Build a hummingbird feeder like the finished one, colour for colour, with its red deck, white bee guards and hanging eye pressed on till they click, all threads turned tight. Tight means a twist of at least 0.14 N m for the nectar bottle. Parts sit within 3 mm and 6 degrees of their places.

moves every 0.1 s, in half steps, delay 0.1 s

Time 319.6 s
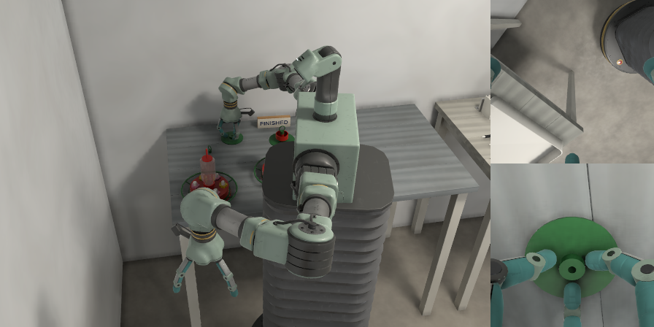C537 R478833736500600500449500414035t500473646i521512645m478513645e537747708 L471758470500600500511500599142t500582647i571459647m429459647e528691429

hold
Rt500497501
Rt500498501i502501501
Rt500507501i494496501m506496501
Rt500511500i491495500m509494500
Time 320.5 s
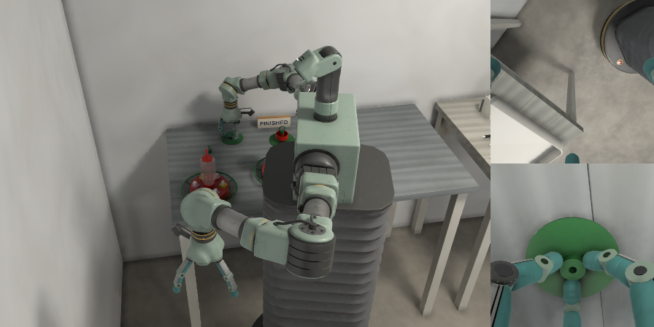C537 R478832737500600500449500414024t500481647i518510646m483510647e537747708 L471758470500600500511500599142t500582647i571459647m429459647e528691429

Rt500511495i487492493m514492493
Rt500510496i488493494m513493494
R504492498
R504482498
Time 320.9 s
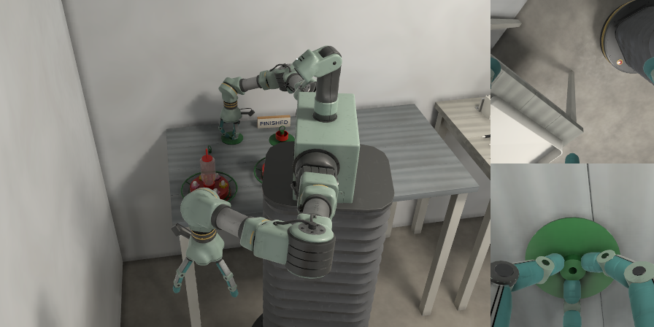C537 R478833736500600500449500414020t500483645i516509645m485509645e537747708 L471758470500600500511500599142t500582647i571459647m429459647e528691429

R501464493500498500500i488493494
R496442482500496500500
R489426459500492500500
R485416435500488500500
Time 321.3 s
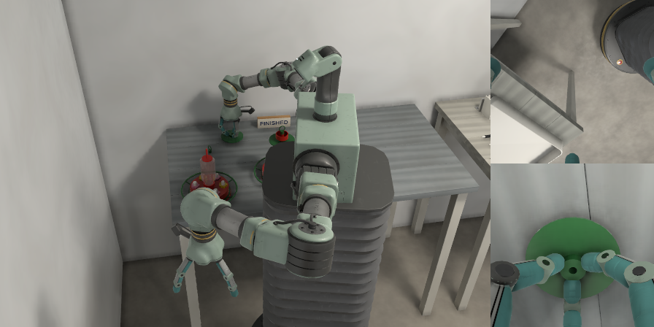C537 R478829736500600500450500414020t500483646i516509645m485509645e539744709 L471758471500600500511500599142t500582647i571459647m429459647e528691429

R479416413500484500500
R476418398500482500500
R475422389500480500500
R473424385499480502500
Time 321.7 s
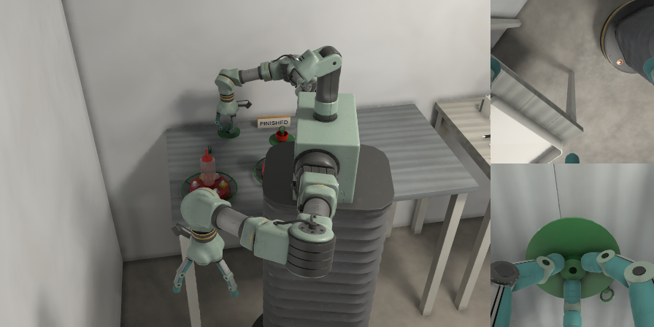C537 R475816724500600501457500410020t500483646i516509645m485509645e542738711 L471758470500600500511500599142t500582647i571459647m429459647e528691429

R473426385497480500500
R471426384498480499500
R471426384498482499500
R471426384500480500500
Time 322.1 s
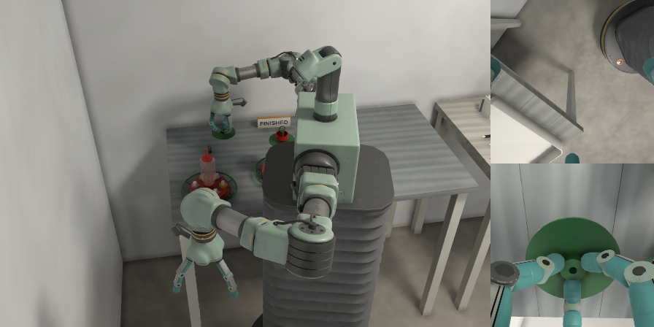C537 R470804705500600500467500406020t500483646i516509645m485509645e540736711 L471758470500600500511500599142t500582647i571459647m429459647e528691429

R473426385500482500500
R474426384500480500500
R473426385500480500500
R473426385500480500500
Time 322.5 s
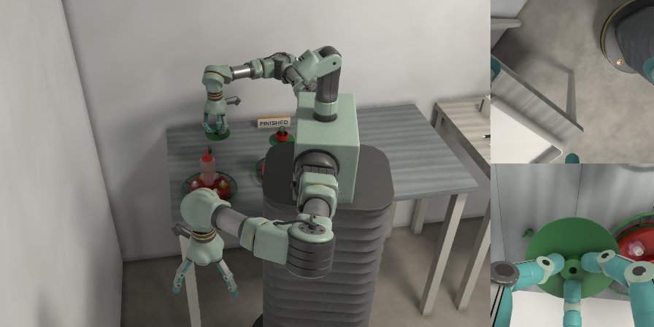C537 R465792686500600500477500403020t500483646i516509645m485509645e532736710 L471758470500600500511500599142t500582647i571459647m429459647e528691429

R473426385498480499500
R472428382498482499500
R472436382498482499500
R470448378500480500500
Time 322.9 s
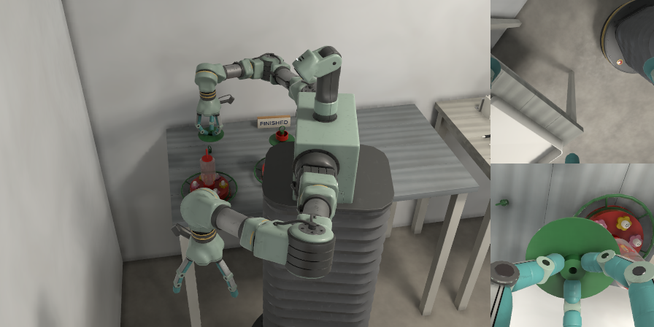C537 R460781668500600500488500401020t500483646i516509645m485509645e518735705 L471758470500600500511500599142t500582647i571459647m429459647e528691429

R470462375500480500500
R468476371499480502500
R468484374499482502500m511492494e403490430
R472490382499482502500e411486429
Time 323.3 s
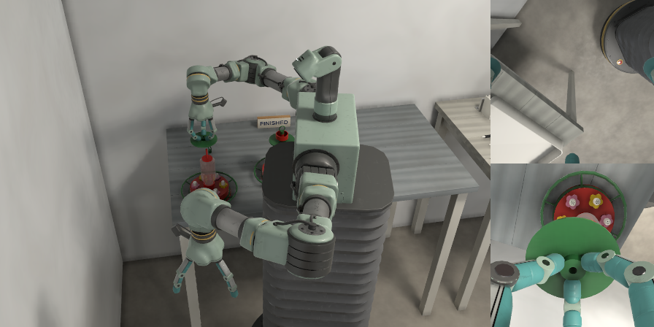C537 R455774647500600501499501400020t500483646i516509645m485509645e502733696 L471758470500600500511500599142t500582647i571459647m429459647e528691429

R478492404500486500500e428484439
R486496431500490500500
R492498458
hold
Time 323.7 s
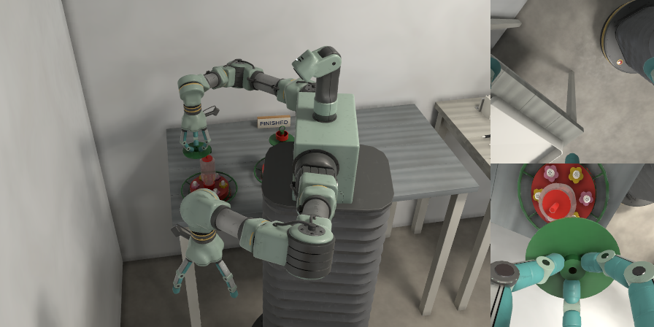C537 R450773630500600501508501400020t500483646i516509645m485508645e489731686 L471758470500600500511500599142t500582647i571459647m429459647e528691429

R501496496497498500500
hold
hold
hold
